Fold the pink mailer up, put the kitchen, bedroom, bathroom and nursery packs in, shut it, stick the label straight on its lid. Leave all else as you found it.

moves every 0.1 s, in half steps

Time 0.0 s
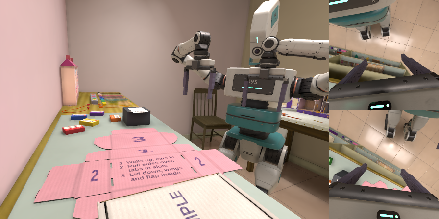C512 R542527457500600500574500432128e521471528 L609534433500600500574500432128e662480382

hold
R500494500 L500494500
R500480500e500482500 L500480500e500482500
R500466500e500464500 L500466500e500464500
R500462500e500458500 L500462500e500458500
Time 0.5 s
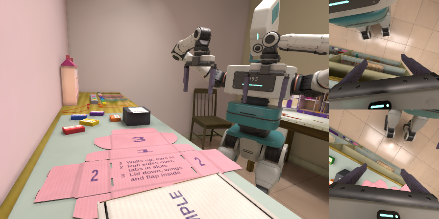C512 R542522457500600500574500432128e522468528 L609529433500600500574500432128e662476382

R500470500e498468500 L500470500e500468500
Re498484500
hold
L500500500
hold
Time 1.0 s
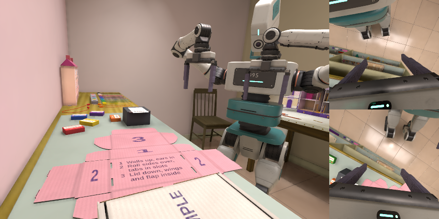C512 R542519457500600500574500432128e521463528 L609526433500600500574500432128e662472382

hold
R502504500495500503460 L499500482495500503460
R502510500491500509460 L498502459491500509460
R504518501484500516460 L496506427484500514460
R504524501479500519500 L492508402479500519500
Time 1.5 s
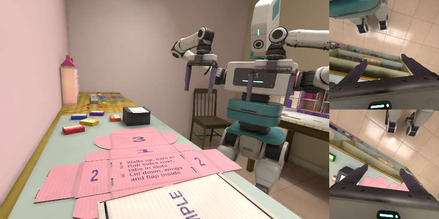C512 R542522457491599491574500432110e521464532 L608527422492599492574500432123e667474380

R506526503477500521460 L492506390475500523500
R506526503477500519460 L493504394475500521460
R504520501482500516460 L494504416480500515460e555516496
R502514500488500510462 L496502445486500510470
R502506500495500505500 L498500473493500507500
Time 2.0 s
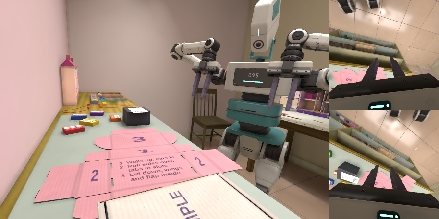C512 R543528457477594475574500432043e520465538 L606528400477594476574500432042e683480378

L499500492
R500500500
hold
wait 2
B504500505
B516500517
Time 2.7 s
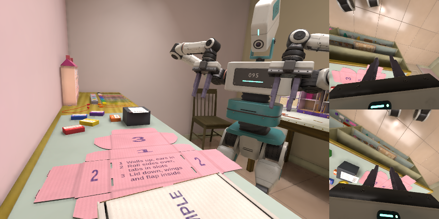C512 R543528456477594475574500433043e520465538 L607527399477594475574500433042e684480377

B530501530
L499504496 B536501536
R499502496 B530501531
B516500516
B510500503
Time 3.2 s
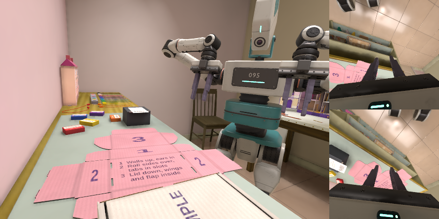C512 R539528435480594473580500440043e508465513 L608528384479594473580500441042e688480371

B518500498
R498500500 B533500499
B547500500
L496502497 B555500500
B558500500
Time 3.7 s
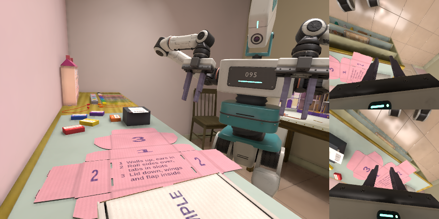C512 R526528418479594473580500440043e496465499 L594528367479594473580500440042e676480356

B555500500
B548500500
B536500500
B522500500
B508500497
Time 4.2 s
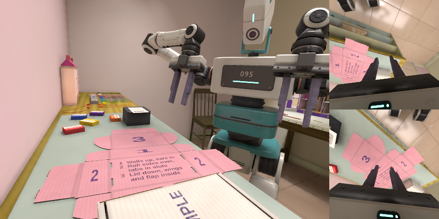C512 R513528401480594473580500440043e482465480 L581528351480594473580500440042e662480337

B503500487
L502498502 B507500471
L498500500 B513500455
R496502499 B518499443
L498500502 B520499436
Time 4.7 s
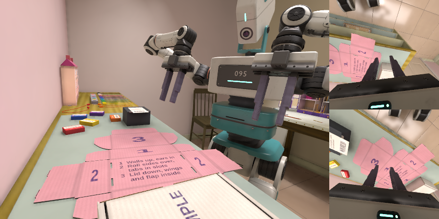C512 R502528412476594476570500429043e483465492 L562528351475594476570500429042e643480327

L498500502 B519499435
B517499441
B514499453
B510500469
L502500498 B504500486
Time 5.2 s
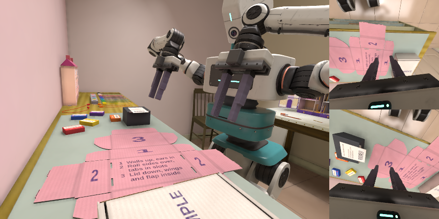C512 R491528425472594481557500418043e487466510 L539528355472594481557500418042e611480317

R502500498e504492499
hold
hold
L500500500
hold
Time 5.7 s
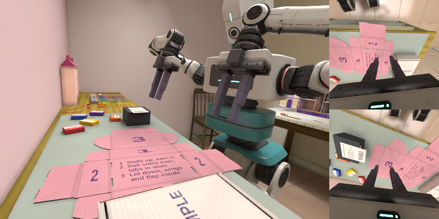C512 R491528425472594481557500418043e487465510 L540528355472594481557500418042e611480317

hold
hold
R503504492498502498500 L481506503502504500500
R509510483499504496500 L458512508504508503500
R515518468497508492500 L428520512505512505500
R520526456495512489500 L403526516507518505500
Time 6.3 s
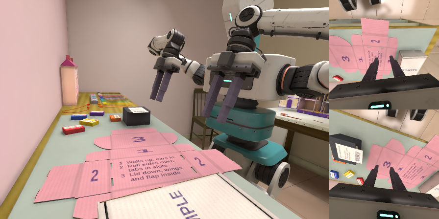C512 R493530422474595481554497416043e486464506 L531530357469594485552503415042e605482317

R524534445494514487500 L388530520507522507500
R528538435492516485500 L382532521509522509500
R532540432492518483500e493504436 L380532521509522509500
R534540430490518482500e495506437 L378532521509522509500
R532538430490518482500e495512439 L380530521509522509500
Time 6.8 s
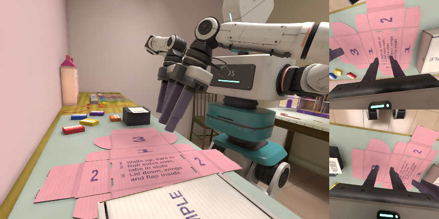C512 R501540404485596478539485409043e484465489 L500539363463593499534513407042e586489322

R530540432490518482500 L380530521509524509500
R527544439492516485500 L380532521509524509500
R523548451494512487500 L384534520509522509500
R517548464495508491500 L402542518507518509500
R512544475495506493500 L425552513505512509500
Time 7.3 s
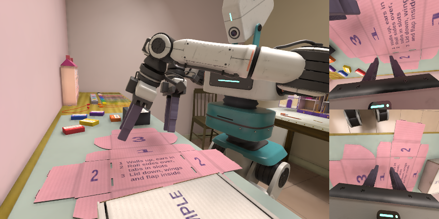C512 R507552390494596474524476406043e482472475 L470549368459590515513522403042e568498334

R506534489 L456548508503506507500
R501522496 L481536503
R500510500 L494520499500502502500
R500504500 L498510500
hold
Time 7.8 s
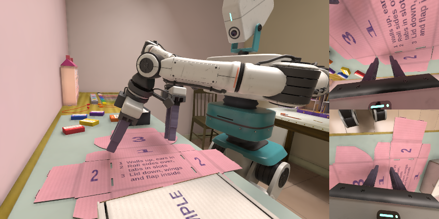C512 R508558388495596473522474406043e482475473 L464557369457589518509524403042e565503337

hold
hold
R502518500 L500518500
R500536500e499508490 L498534502
R500538500e499508490 L498536500
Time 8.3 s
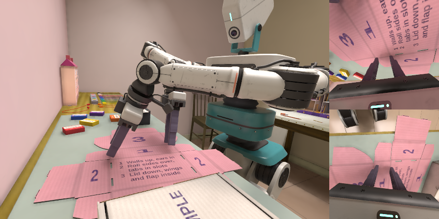C512 R508563388495596473522474406043e481476472 L463562370457589518509523403042e565505338

R500526500500502500500e499510494 L500526500
R500516500 L502518500
R498514502500500500500 L500514498
R483514506500496500500 L493514493500496500500
R464514513500492500500 L484514484500492502500
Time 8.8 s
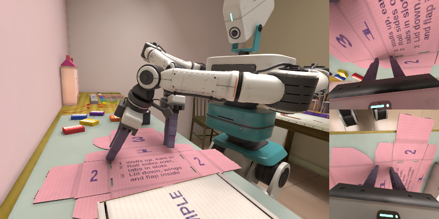C512 R507564388496596472523474406041e481477472 L462564369455588516510523403041e565507338

R432514523500488502500 L476514472499488504500
R410514534499484506500 L474514468499484504500
R407514545499482508500 L485514476500480500500
R418516551499480508500 L500514488502478498500
R439516548499482506500e495512560 L515514496503482496500
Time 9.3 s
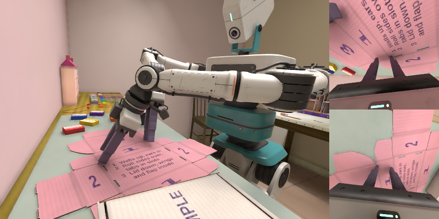C512 R488564398496595470539474412041e478481488 L459564364450586508525523406041e564506338

R458518538499486504500 L526516502503486492500
R474516527502492502500 L524516501503490492500
R486516516502496500500 L518514503503494494500
R491516509
hold
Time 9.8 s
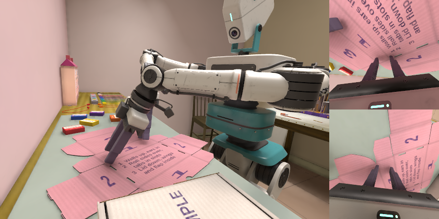C512 R484564402497595470544474414041e478482495 L462564364452587506531523408041e566505336

hold
hold
R488514510 L510514501503500494500
R482514516500498502500 L520514505503498492500
R474514525500494502500 L531514509503492492500
R471516530500488502500 L542514514505488491500
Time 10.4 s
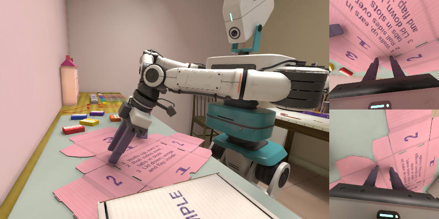C512 R481564405497595469546474415041e478483498 L465564365453588506533523409041e567505335

R471514534500484500500 L551516522508484487500
R474514537500484500500 L560516531508482485500e516490486
R483516536502484500500 L567516538510484483500
R493516533502486498500 L571516543512486484500
R502516527503488496500 L569518538510486483500
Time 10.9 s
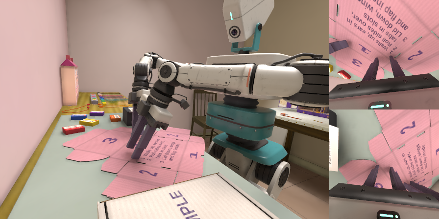C512 R476564413501595469558474423041e479485507 L480564372461592505548525416041e571502331

R507514519503488496500 L564518533510488485500
R508514513 L549516523510492489500
R507514507502496498500 L533516513507496491500
L517514507
hold
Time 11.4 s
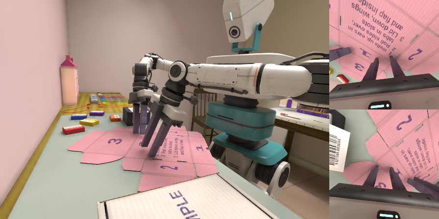C512 R478564415503595470563475427042e479486509 L490564377466594507555525420041e574502329

R501514504
L506514503
L508514503
R506514503501498496500 L518514505503498494500
R512514502501496496500 L531514507505494493500
R521514495503492496500 L553514508507492491500
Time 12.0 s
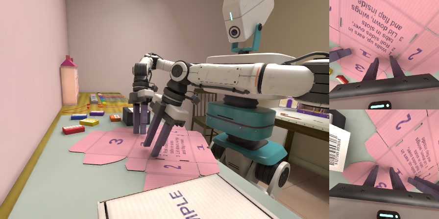C512 R478564415504595470564475428042e479486509 L493564378468594507557525422041e575502328

R530514486503490496500 L572514506510490489500
R533514468501488496500 L585516502510486487500
R529514454498486498500 L587516498510484487500
R516514444496484499500 L572516492507484491500
R503514440494486501500 L552516489505486497500
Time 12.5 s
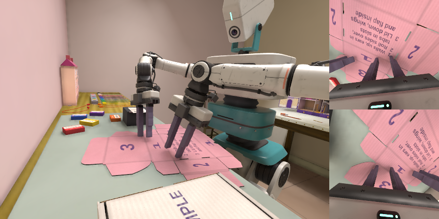C512 R484564406507596472573476436043e477485499 L512564378473596510567526431041e586502321

R495514453494490501500 L531514492503490496500
R494514469494494501500e499506480 L515514494501494496500
R494514483e501500494 Le502498498
Re500504500
hold
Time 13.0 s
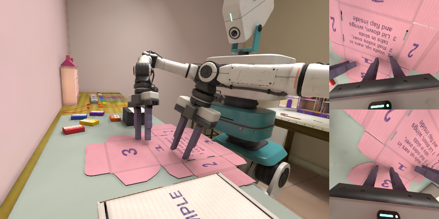C512 R483564400507595470576476440042e477485493 L516565376473596509571526434041e589501320

hold
R491512480496496501500 L501512494502498498500
R479512461492494503500 L498512488502494498500
R462514438489490506500 L485512476500490500500
R449514422485488508500 L472512468498488502500
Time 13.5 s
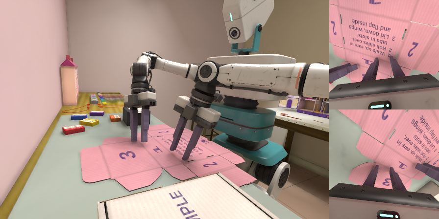C512 R479564393505594467579476444042e477486488 L515565374474596508574525437041e589501320

R438514412482488510500 L463512464495488503500
R436514414482488510500 L455512463493490505500
R440514425485490508500 L454512467493490507500
R450516438487492506500e504522460 L459512474495492505500
R466516459491494505500e504516474 L470512484495496503500
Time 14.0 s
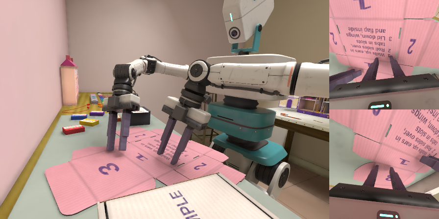C512 R464564373501589455586477455042e477492476 L505564366470595500579525444042e585501322

R479516475 L481512489497498504500
R490516488496500499500 L489512492
hold
hold
hold
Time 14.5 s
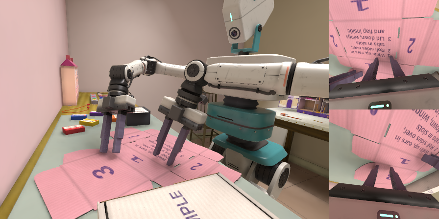C512 R462564369500588453587477457042e477494474 L502564365469595499579525444042e584501322

R502500502 L498502498
R505486509503500496500 L502492500
R514472532507502497500 L514478502500502498500
R522464558512506498500 L531470509501504496500
R534478588519510495500 L553474514501506492500
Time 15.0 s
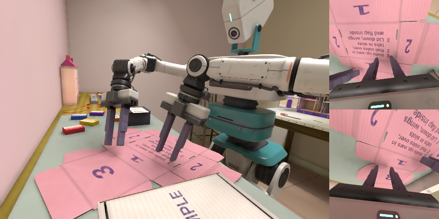C512 R464559376500590457586478454043e477489479 L506560366470596500578524443042e586499321

R541496607523510493500 L570484518502506488500
R546504616523512493500e503468565 L582494522502508484500
R548504618525512494500 L591500525501510482500
R548504618527512494500 L596504524501512482500
R548504618525512492500 L594504524503510482500
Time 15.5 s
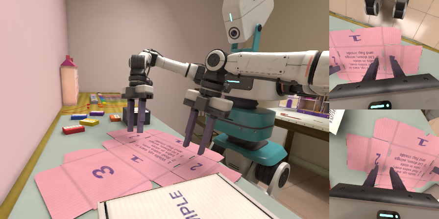C512 R476558406501597477579485440043e478482496 L528558371484599502576514437042e594497318

R546504614525512492500 L584504522502510484500e525492492
R541504605523510493500 L572504520502508486500
R531502579519506495500e509490536 L551504513501506490500
R521502550513504496500 L531502509501504492500
R510502526 L516502502
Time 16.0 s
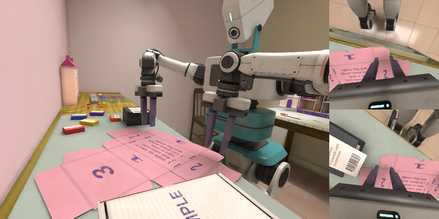C512 R486559430505600494573492432043e480480508 L545559376494600504573507432042e599496316

R504502513504502499500 L508502501
hold
hold
hold
hold
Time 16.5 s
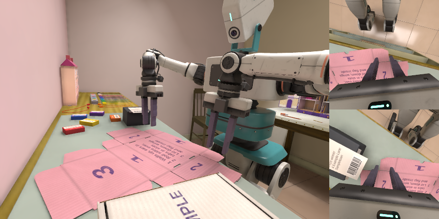C512 R487559431505600495573493432043e481480509 L546559376495600505573507432042e599496316

R502516500 L500516500
R504532503 L500530500500502500500
R504536503 L500534500
R500530500 L500530500
R500522500 L500522500
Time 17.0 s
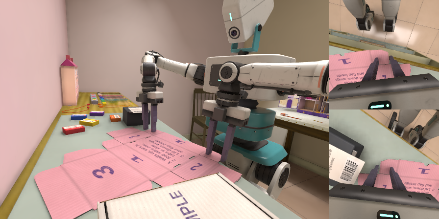C512 R487566432505600495573493432042e480483508 L546566376495600505572507431042e599499316

R500512500 L500514500
R500508500
hold
hold
R502506498 L498506502
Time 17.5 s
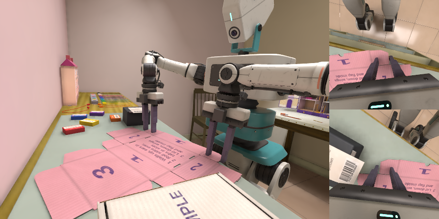C512 R487567432504600496573494432043e479483508 L546567376495600504572506431042e598500316

R505506495 L497504504
R507506493 L495504505
R509504491498500498500 L491504509
R509504491
R507502493 L493500505
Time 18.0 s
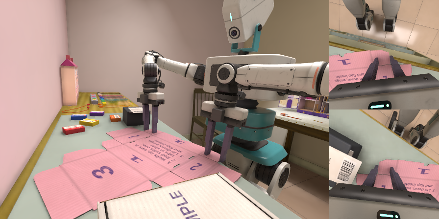C512 R488567431504600496572495431044e479482506 L545567377496600504572506431043e597500317

R507494495 L495494503
R507486495 L495484503504500503500
R507472493493500493500 L493472507507500507500
R510462489490500488500e507492521 L490462511510500512500
R514454484486500486500 L484456516514500514500
